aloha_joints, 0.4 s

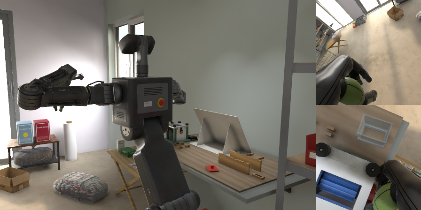R joints 63 57 -70 45 77 -92 -81, 409 -590 96, -42 -58 -70, 13 72 -68, 25, tips 5 19 123, 14 74 125, 6 45 63, -10 43 56, -22 42 51. L joints 85 89 -56 144 78 -97 71, 330 328 353, 0 1 -100, -94 -34 0, 9, tips 15 -29 124, 15 -64 125, 7 -44 74, -10 -40 66, -22 -39 60. Torso joints 467. Base. Camera -1077 853 571, 75 -65 -14, -66 -75 0
[1.492, 1.551, -0.970, 2.519, 1.362, -1.692, 1.236, 0.10, 0.015, -0.029, 0.124, 0.015, -0.064, 0.125, 0.007, -0.044, 0.074, -0.010, -0.040, 0.066, -0.022, -0.039, 0.060, 1.103, 0.989, -1.218, 0.792, 1.337, -1.608, -1.407, 0.26, 0.005, 0.019, 0.123, 0.014, 0.074, 0.125, 0.006, 0.045, 0.063, -0.010, 0.043, 0.056, -0.022, 0.042, 0.051, 0.467, 0.000, 0.000, 0.000]

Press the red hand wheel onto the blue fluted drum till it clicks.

[1.493, 1.553, -0.969, 2.521, 1.363, -1.692, 1.236, 0.10, 0.015, -0.030, 0.124, 0.015, -0.064, 0.125, 0.007, -0.044, 0.074, -0.010, -0.040, 0.066, -0.022, -0.040, 0.059, 1.105, 0.979, -1.217, 0.771, 1.335, -1.615, -1.420, 0.11, 0.016, 0.042, 0.118, 0.018, 0.051, 0.119, 0.006, 0.045, 0.063, -0.011, 0.043, 0.056, -0.021, 0.041, 0.051, 0.467, 0.000, 0.000, -0.001]
